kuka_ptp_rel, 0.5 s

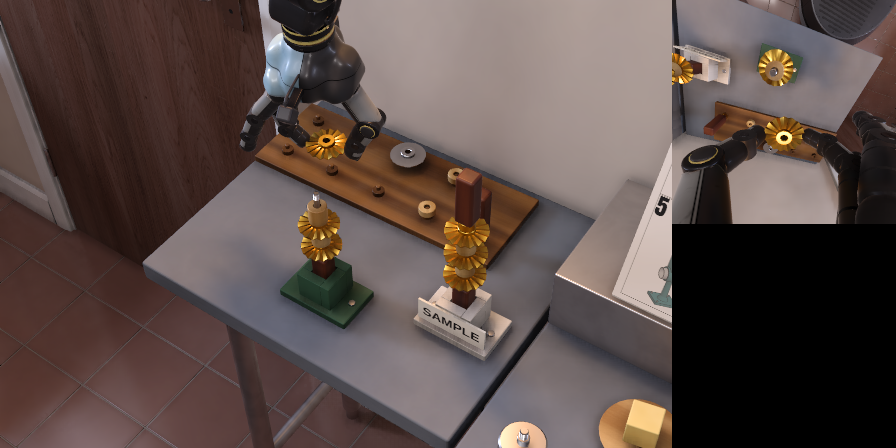R joints 29 56 8 115 -25 5 -110, 601 -194 1078, 10 4 -99, -35 94 0, 47, tips 0 -36 176, 30 98 175, 0 34 178, -30 105 172. Torso joints 913. Camera -74 -903 1952, 48 50 -73, 68 -73 -6

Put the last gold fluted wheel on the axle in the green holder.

PTP_REL {A1 5.51, A2 -1.97, A3 -0.95, A4 5.42, A5 -3.38, A6 -3.25, A7 -2.29}
GRIP(32.7)
SET_index({index_x 0.0, index_y -2.1, index_z 0.8})
